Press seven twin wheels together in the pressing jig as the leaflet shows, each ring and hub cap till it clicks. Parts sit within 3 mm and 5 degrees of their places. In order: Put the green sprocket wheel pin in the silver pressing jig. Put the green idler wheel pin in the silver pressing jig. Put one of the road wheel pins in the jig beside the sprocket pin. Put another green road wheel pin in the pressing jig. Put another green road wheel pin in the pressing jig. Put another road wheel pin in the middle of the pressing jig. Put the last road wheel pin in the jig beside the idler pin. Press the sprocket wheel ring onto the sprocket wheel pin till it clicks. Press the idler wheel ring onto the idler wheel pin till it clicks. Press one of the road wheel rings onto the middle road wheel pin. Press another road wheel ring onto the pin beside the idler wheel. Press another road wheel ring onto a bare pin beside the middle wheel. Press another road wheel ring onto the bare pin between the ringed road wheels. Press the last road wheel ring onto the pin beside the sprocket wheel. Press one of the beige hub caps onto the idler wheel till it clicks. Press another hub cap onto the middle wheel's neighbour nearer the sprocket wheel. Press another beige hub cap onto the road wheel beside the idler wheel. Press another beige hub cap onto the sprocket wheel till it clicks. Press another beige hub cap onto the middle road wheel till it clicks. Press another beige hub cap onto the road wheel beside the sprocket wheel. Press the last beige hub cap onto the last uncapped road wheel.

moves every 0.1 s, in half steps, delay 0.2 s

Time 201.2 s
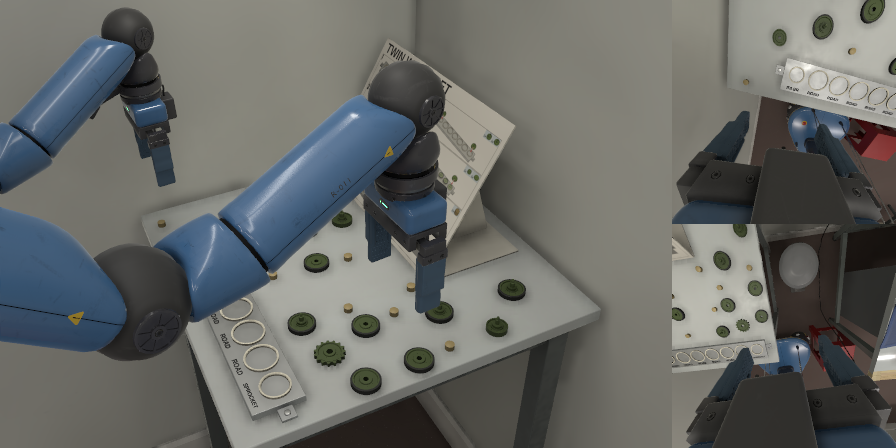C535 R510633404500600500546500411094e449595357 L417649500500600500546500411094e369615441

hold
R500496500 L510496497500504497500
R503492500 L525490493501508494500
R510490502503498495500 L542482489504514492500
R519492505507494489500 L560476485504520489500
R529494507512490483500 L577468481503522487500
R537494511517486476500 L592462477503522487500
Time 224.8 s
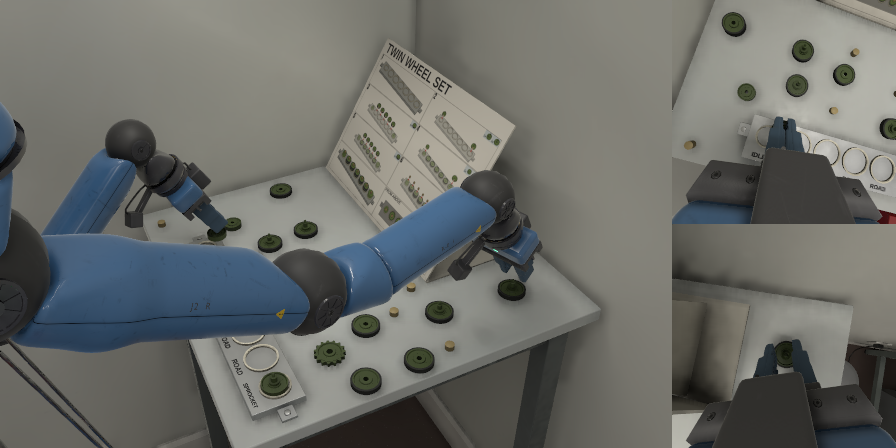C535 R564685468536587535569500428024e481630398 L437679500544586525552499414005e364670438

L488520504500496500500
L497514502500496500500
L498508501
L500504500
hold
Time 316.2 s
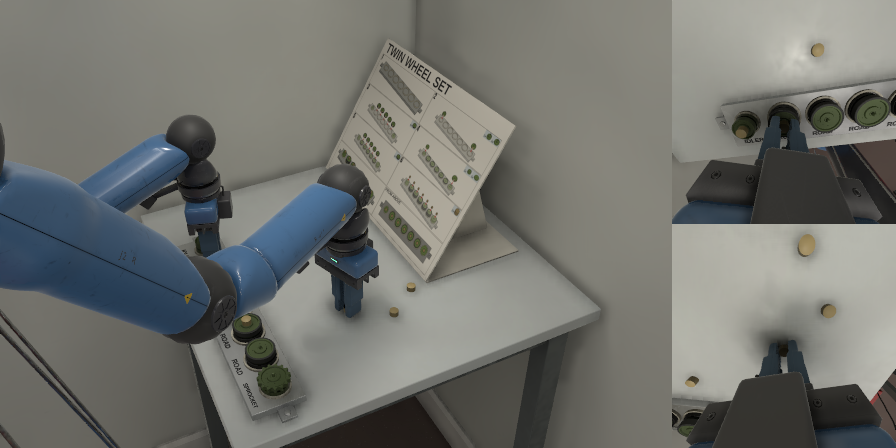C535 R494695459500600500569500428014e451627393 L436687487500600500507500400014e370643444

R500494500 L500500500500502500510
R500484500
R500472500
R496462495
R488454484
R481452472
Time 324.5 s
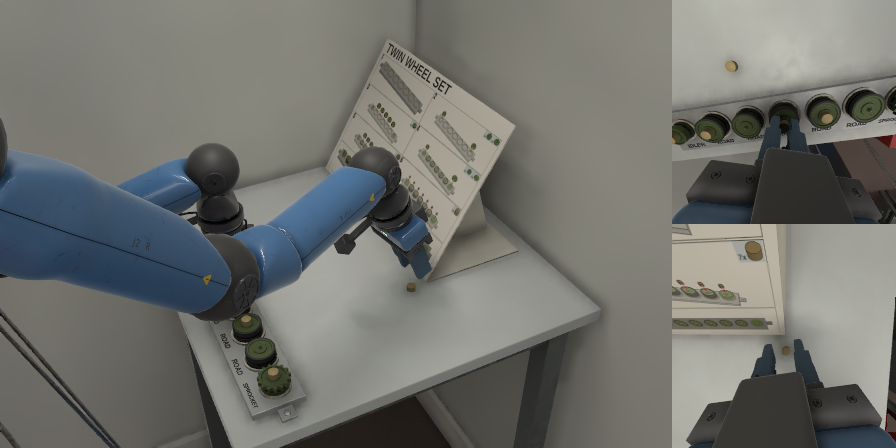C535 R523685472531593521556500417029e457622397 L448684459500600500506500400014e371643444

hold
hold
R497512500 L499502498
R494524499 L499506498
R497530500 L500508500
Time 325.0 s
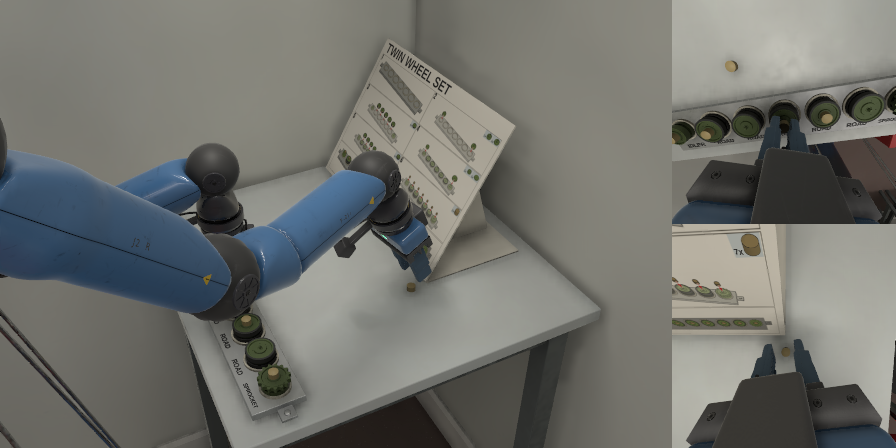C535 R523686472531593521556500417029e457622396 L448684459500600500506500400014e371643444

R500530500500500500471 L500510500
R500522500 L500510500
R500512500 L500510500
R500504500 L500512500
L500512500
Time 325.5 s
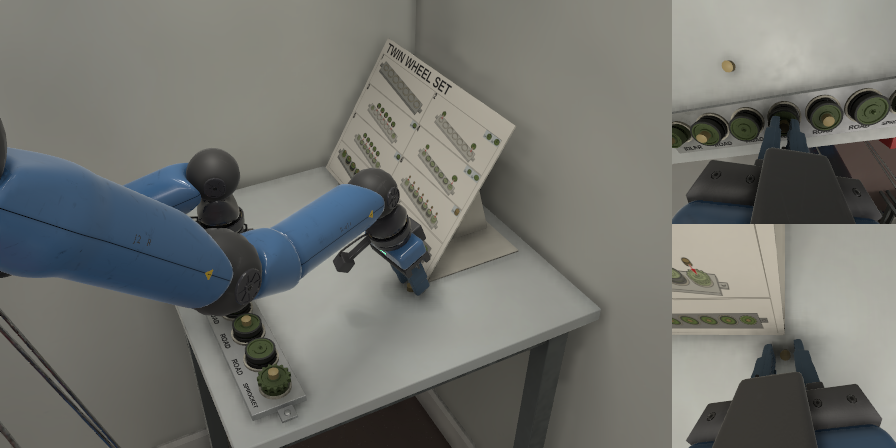C535 R523694472531593521556500417027e458621397 L448686459500600500506500400014e371643444

hold
hold
L498506501
L498502501
hold
L500500500
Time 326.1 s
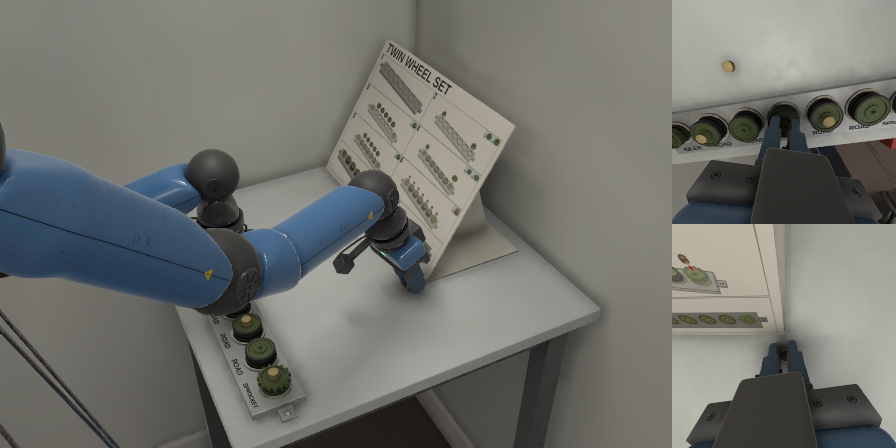C535 R523694472531593521556500417014e458621398 L448686459500600500506500400014e371643444

hold
hold
L500500500500500500510
hold
hold
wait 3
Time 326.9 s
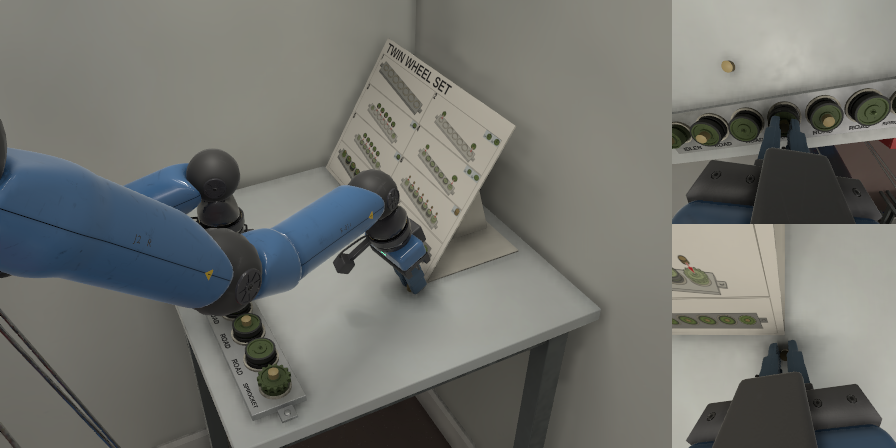C535 R523694472531593521556500417014e458621398 L448686459500600500506500400021e371643444

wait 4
R500494500 L500498500
R500482500
R496466498 L500490500
R490452493500498500500 L500480500
R471446482500496500500 L507478512
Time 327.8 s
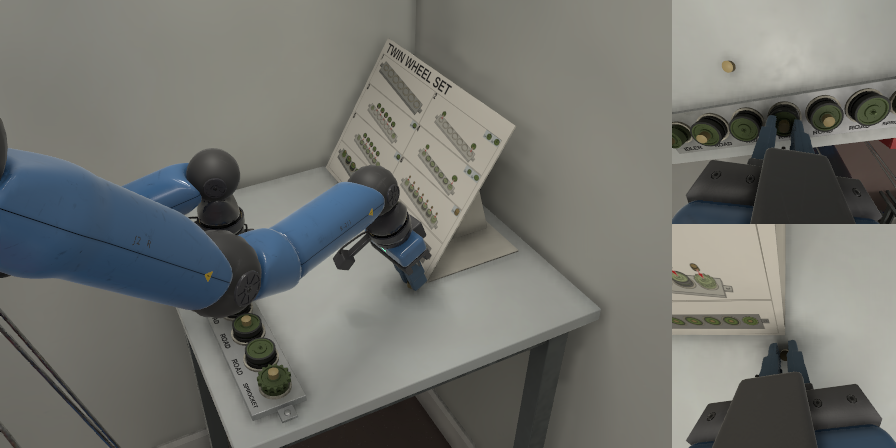C535 R523691472531593521556500417014e458621397 L448686459500600500506500400024e371643444

R446450466500496500500 L517480532
R425466452500496500500 L529486551500500500505
R416484446498494501500 L538494566
R414496445498494501500 L540500568
R414502445498494501500 L536504560
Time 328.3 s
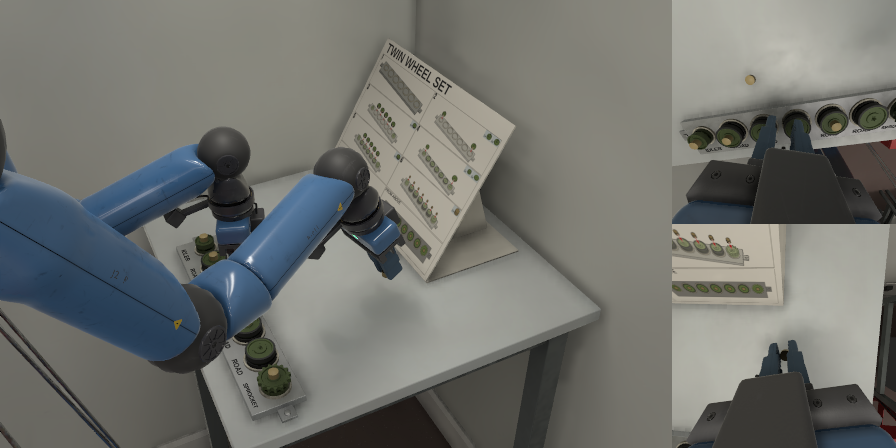C535 R509679463531593522559500419014e448631387 L453681468500600500506500400024e377643446

R413504443 L529512548
R410502443500496500500 L521518534
R410500443500494500500 L511520521
R412502442500494500500 L505516509
R419504447498494501500 L501512502
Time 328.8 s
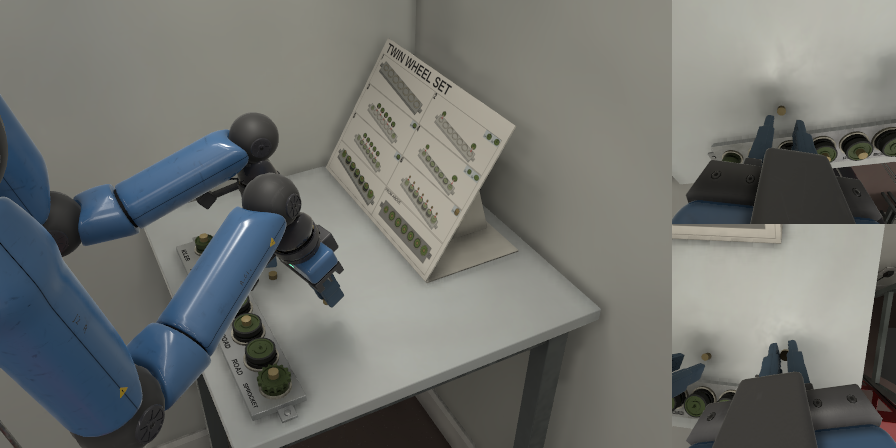C535 R485679448529593524563500422014e432641367 L461685482500600500506500400029e388641452

R426506453498494501500 L500508500
R441508462500494500500
R454510470500494500500
R467512480
R481514489500496503500
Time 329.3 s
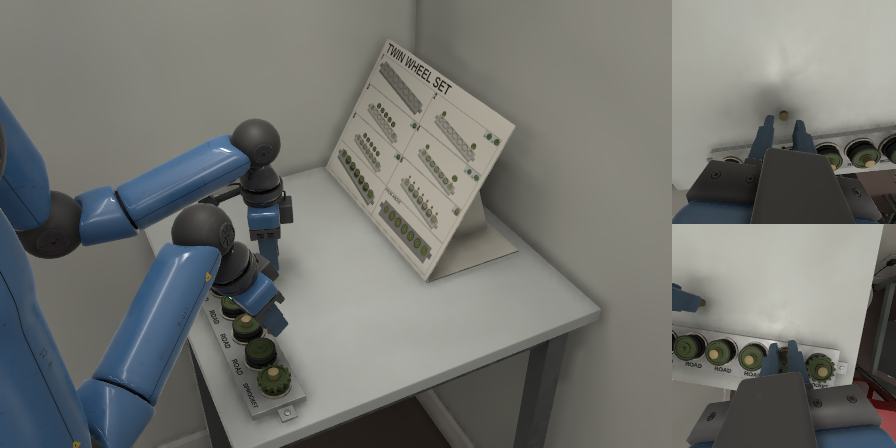C535 R465680435528593525567500426014e422643349 L461687482500600500506500400029e389641452

R492512496
R499510498
hold
R500502500
hold
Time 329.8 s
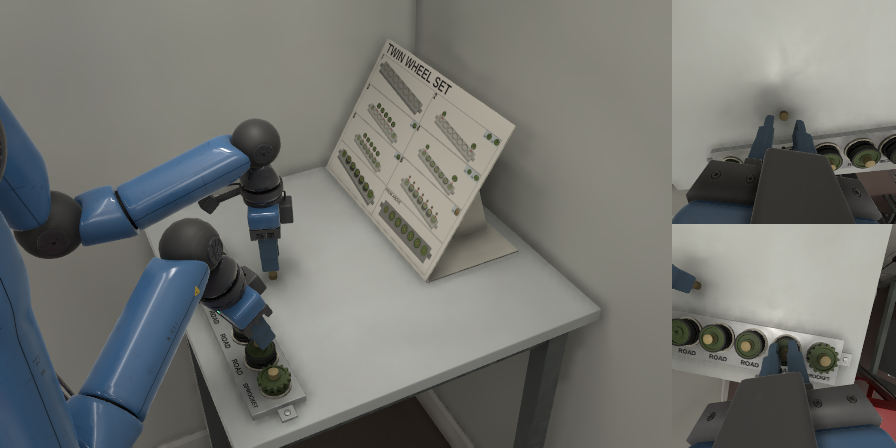C535 R462683433527593526569500428014e420643344 L462687482500600500506500400029e388641452

hold
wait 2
R500502500 L500512500
R498506501 L502524499
R498508501 L502530499
R500508500 L500530500500500500471
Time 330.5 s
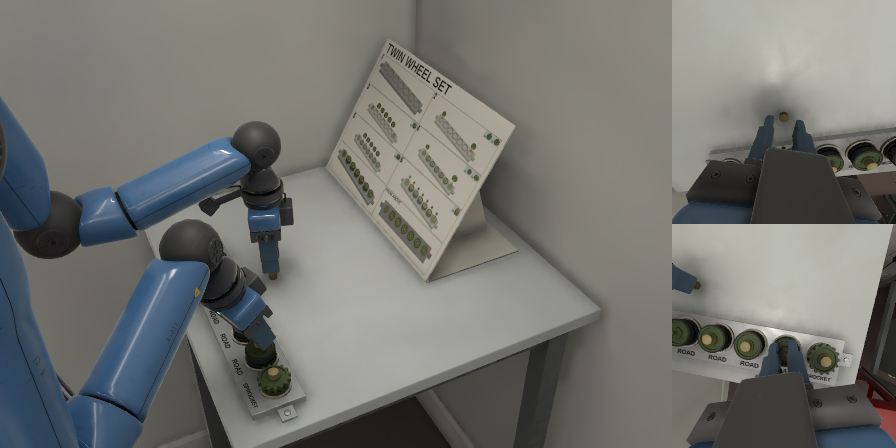C535 R462683433527593526569500428014e420643344 L462689482500600500506500400029e388641452

R500510500 L500524500
R500510500 L500514500
R500510500
R500514500500500500500
R500512500
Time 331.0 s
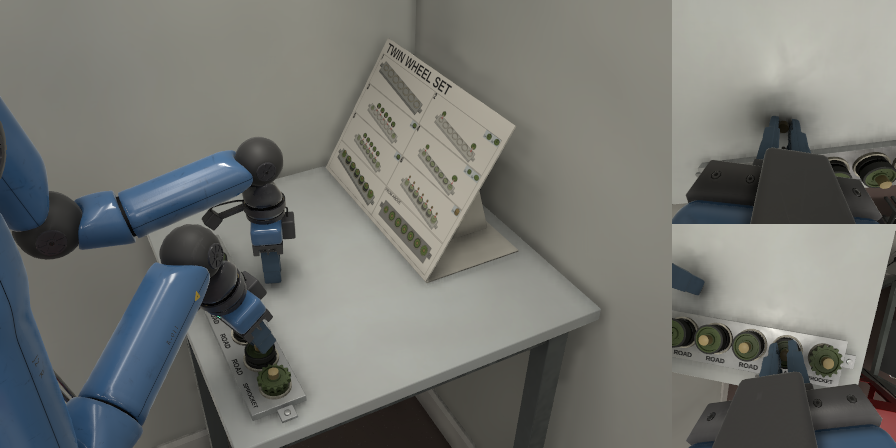C535 R462685433527593526569500428014e420643344 L462695482500600500506500400014e388641452

R500510500
R500506500
R500502500
R500500500
hold
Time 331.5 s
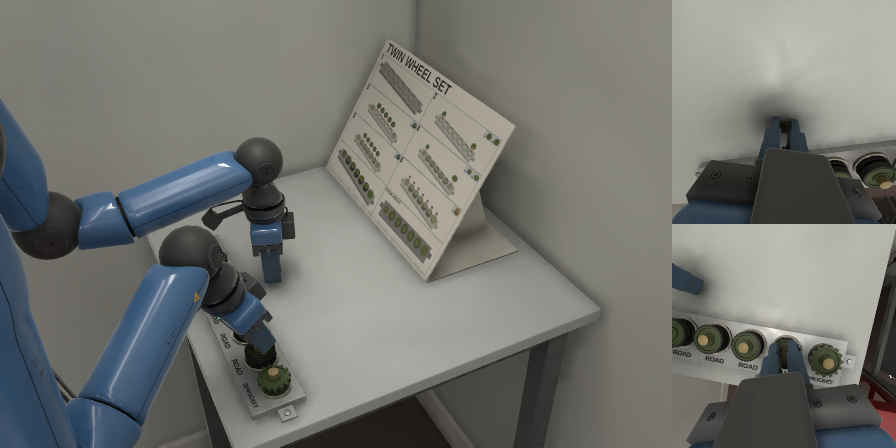C535 R462685433527593526569500428014e420643343 L462695482500600500506500400014e388641451

hold
R500500500500500500510 L500494500
L500488500
L500480500
L500472500
L496462498
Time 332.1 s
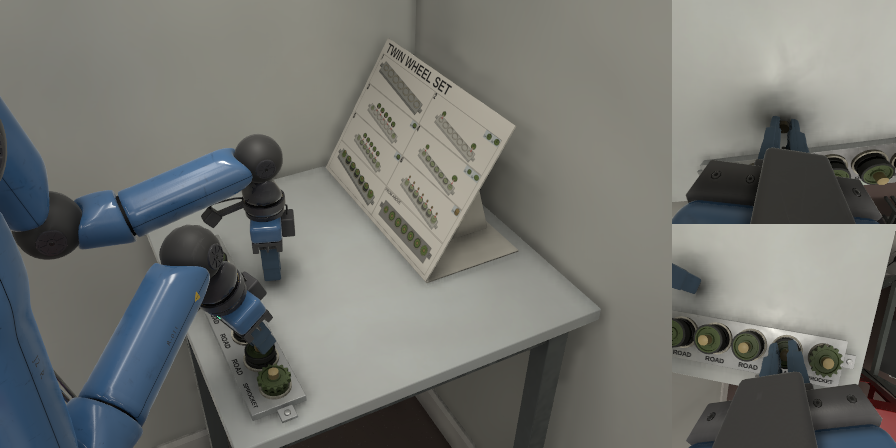C535 R462685433527593526569500428019e420643343 L462693482500600500506500400014e388641452

R500498500 L489456496
R500496500 L480458490
R500494500 L472466486
R502484499 L464478482
R508474494 L457486480
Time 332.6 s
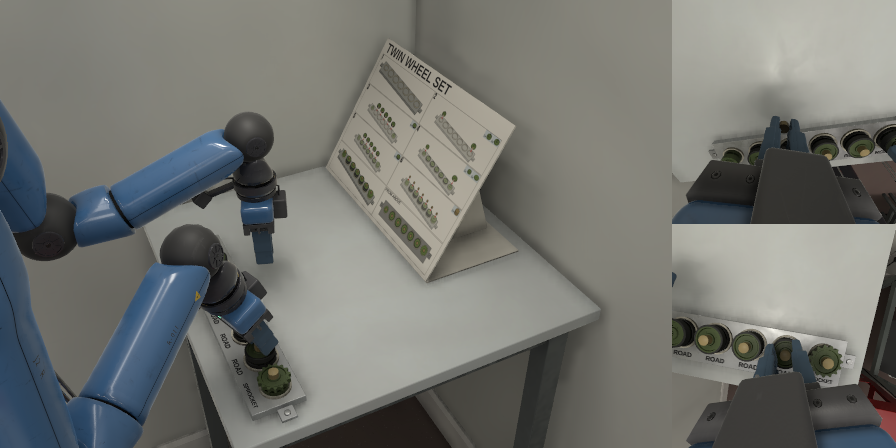C535 R462685433527593526569500428024e420643343 L459683481501600500506500400014e387641451

R529474478495500504500 L456494479
R549482462492500509536 L457500480
R569490449487500513500 L461506482
R582496439484500515500 L468508484
R587500436483500518500 L479512489
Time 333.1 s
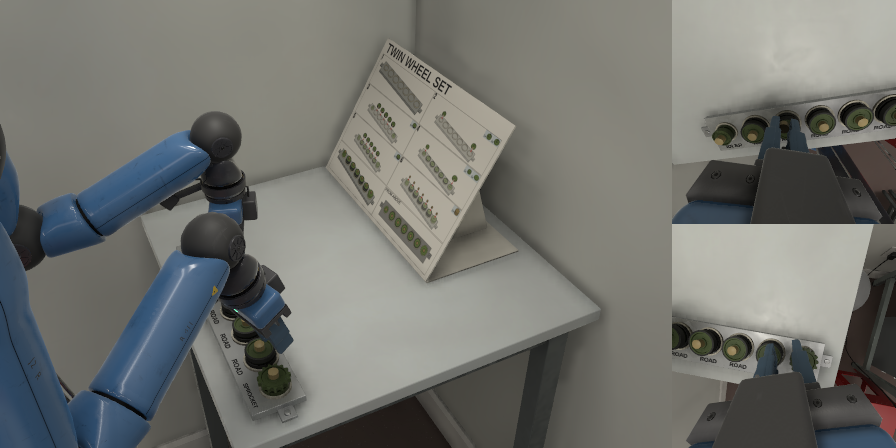C535 R470680427522595522569500428024e420643345 L447680475500600500506500400014e377643447

R584502435482500516500 L487514493
R576502441482500516500 L492512496
R564500448482500516500 L496510498
R551500458485500514500 L500506500
R541500468487500510500 L500504500
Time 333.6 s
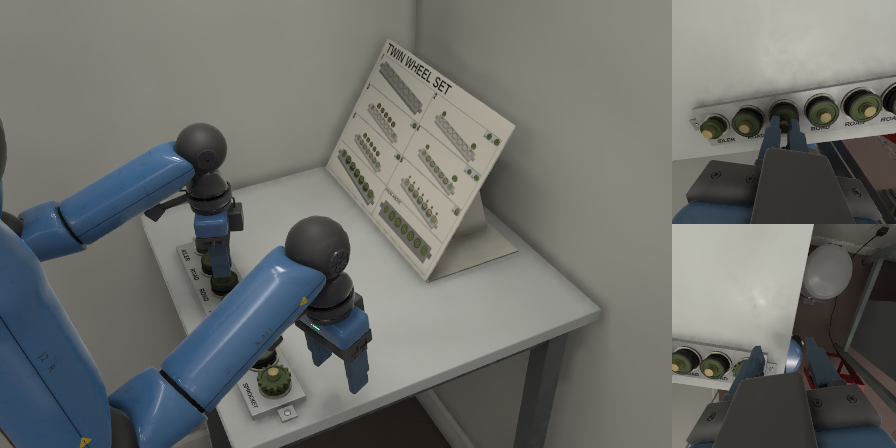C535 R492680410506600507569501428060e428643355 L442683473500600500506500400014e370643444

R529500478
R519498485
R510498493
R505500496
hold
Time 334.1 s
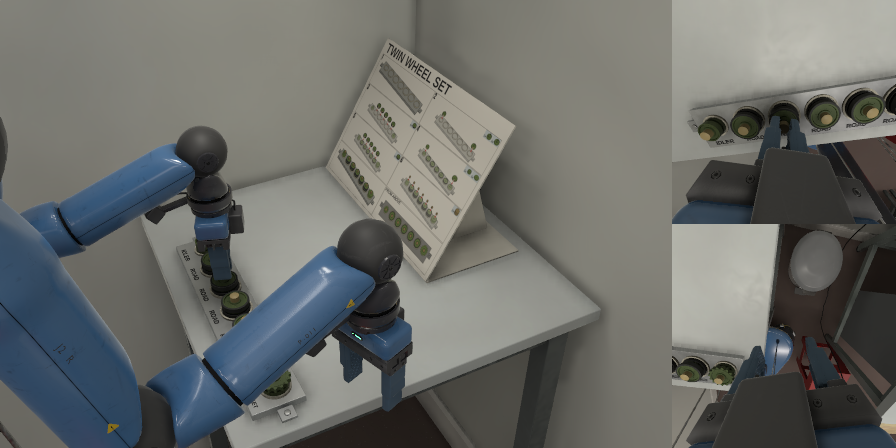C535 R501679403500600500569500428060e437641360 L442684473500600500506500400014e370643444

hold
hold
L500502500
L499506498
L499508498
L500508500
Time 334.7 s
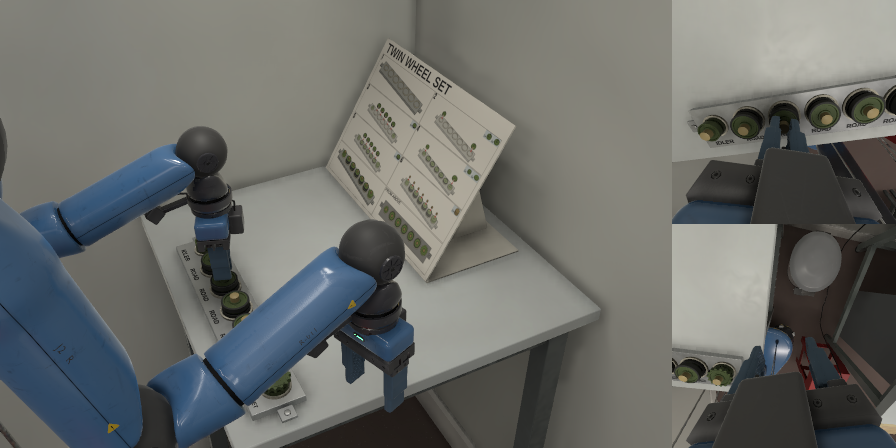C535 R501680403501600500569500428060e437641360 L442685473500600500506500400014e370643444

L500510500
L500510500
L500510500
L500514500
R501500502
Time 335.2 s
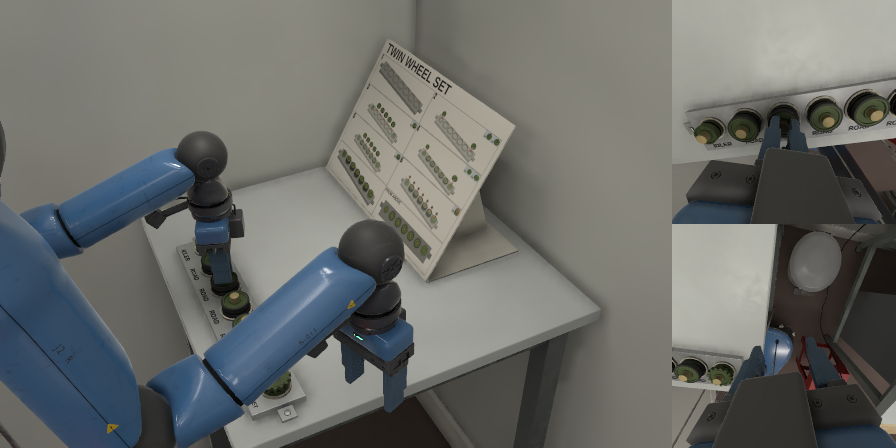C535 R501680403501600500569500428060e437641360 L442686473500600500506500400014e369643444

L500510500
L500506500
L500502500
L500500500
hold
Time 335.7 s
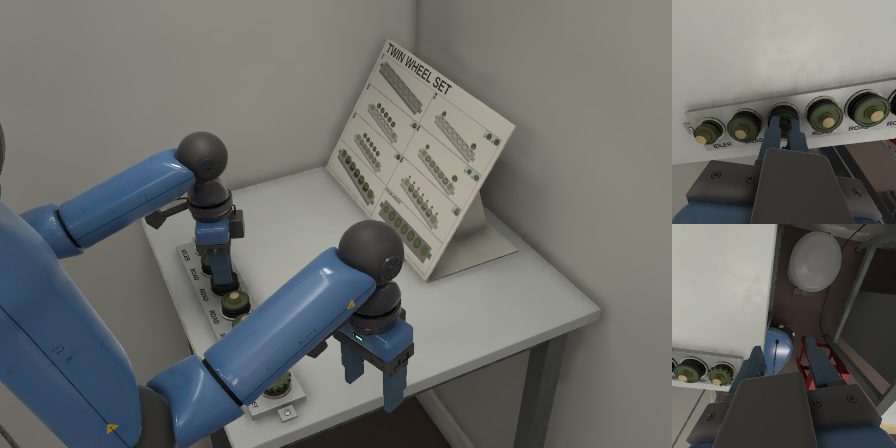C535 R501680403501600500569500428060e437641360 L442687473500600500506500400014e369643444

hold
L499500498500500500510
hold
L500500500
hold
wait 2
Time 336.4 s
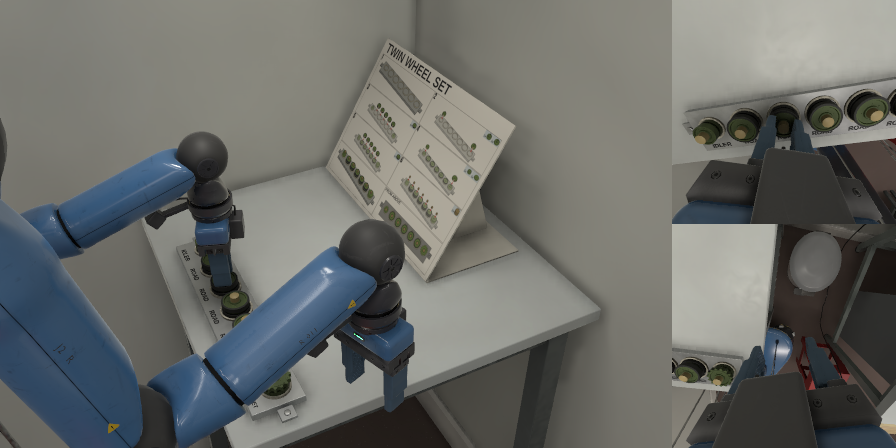C535 R501680403501600500569500428060e437641360 L442687473500600500506500400024e369643444

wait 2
L500498500
hold
L500492500
L500482500
L489476496
L472474486
L453478475500500500540
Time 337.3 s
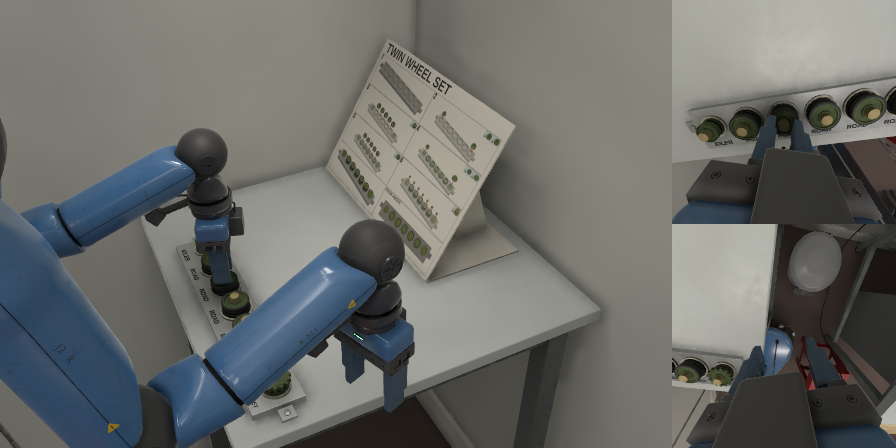C535 R501680403501600500569500428060e437641360 L442685473500600500506500400024e370643444

L440486468500500500540
L436492466500500500540
L441496470500500500540
L450500475498500501540
L461500479498500501531
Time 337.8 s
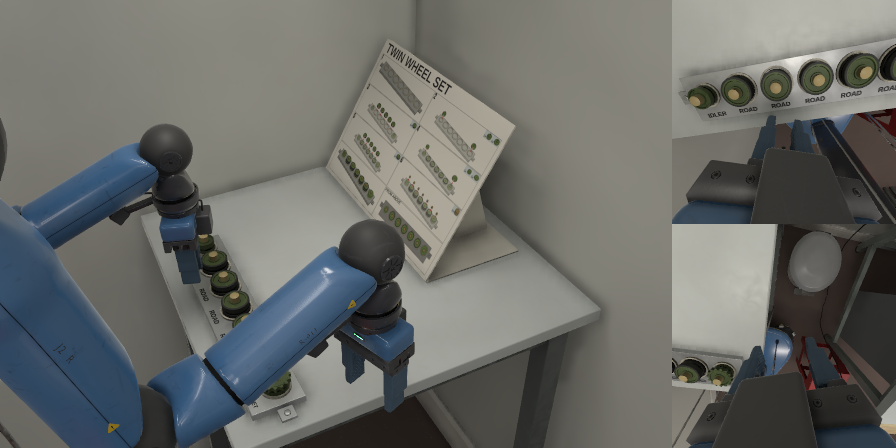C535 R501680403501600500569500428060e437641360 L429680466500600500506500400025e357642439

L472500484
L481500489
L488500494
L493500498
hold
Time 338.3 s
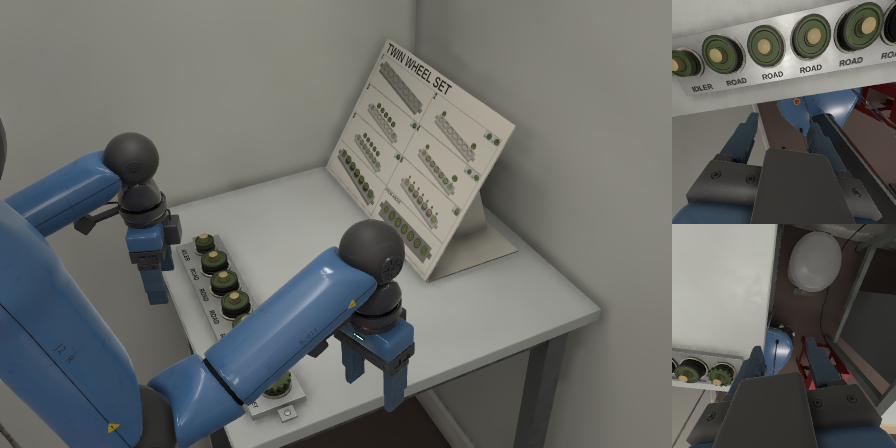C535 R501680403501600500569500428060e437641360 L420680461500600500506500400071e346639436

hold
hold
hold
hold
hold
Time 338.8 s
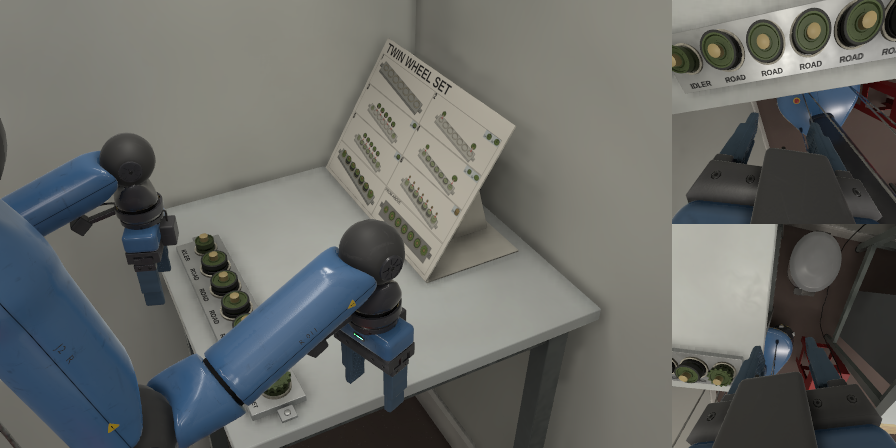C535 R501680403501600500569500428060e437641360 L419680461500600500506500400071e345639435

hold
hold
hold
hold
hold
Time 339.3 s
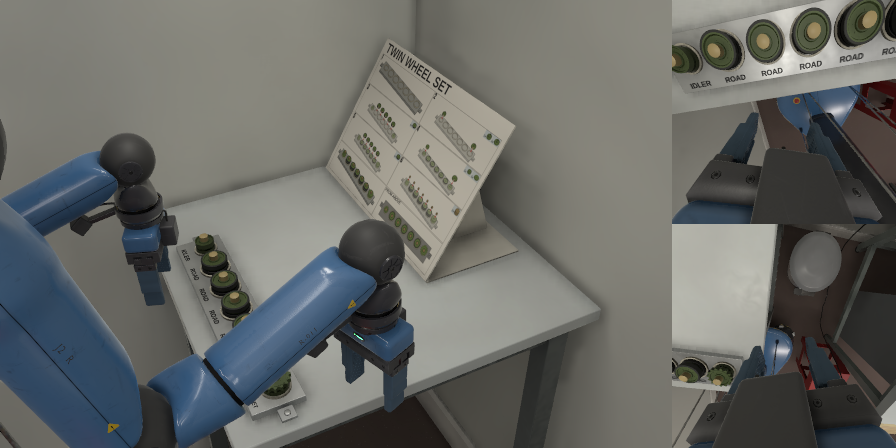C535 R501680403501600500569500428060e437641360 L419680461500600500506500400071e345639436

done
